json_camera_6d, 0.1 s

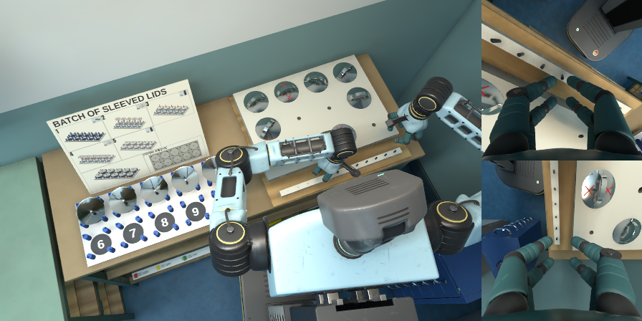R 484 -87 1158, 0 35 94, -35 -88 33, 25, tips 19 -21 131, 19 21 131, -19 20 131, -19 -21 131. L 279 31 1248, 0 36 93, -64 72 -28, 14, tips 19 15 131, 19 -15 131, -19 -15 131, -19 15 131. Base. Camera 2057, 0 -36 -93
{"right": {"position": [0.484, -0.087, 1.158], "rotation": [-0.938, 0.325, -0.123, -0.348, -0.877, 0.331], "gripper": 0.025, "thumb": [0.019, -0.021, 0.131], "index": [0.019, 0.021, 0.131], "middle": [-0.019, 0.020, 0.131], "ring": [-0.019, -0.021, 0.131]}, "left": {"position": [0.279, 0.031, 1.248], "rotation": [0.771, 0.595, -0.226, -0.637, 0.720, -0.276], "gripper": 0.014, "thumb": [0.019, 0.015, 0.131], "index": [0.019, -0.015, 0.131], "middle": [-0.019, -0.015, 0.131], "ring": [-0.019, 0.015, 0.131]}, "base": [0.000, 0.000, 0.000]}

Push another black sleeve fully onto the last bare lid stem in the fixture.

{"right": {"position": [0.484, -0.087, 1.158], "rotation": [-0.938, 0.326, -0.122, -0.348, -0.877, 0.332], "gripper": 0.025, "thumb": [0.019, -0.021, 0.131], "index": [0.019, 0.021, 0.131], "middle": [-0.019, 0.020, 0.131], "ring": [-0.019, -0.021, 0.132]}, "left": {"position": [0.277, 0.031, 1.249], "rotation": [0.771, 0.595, -0.227, -0.637, 0.720, -0.276], "gripper": 0.014, "thumb": [0.019, 0.014, 0.131], "index": [0.019, -0.014, 0.131], "middle": [-0.019, -0.014, 0.131], "ring": [-0.019, 0.015, 0.131]}, "base": [0.000, 0.000, 0.000]}
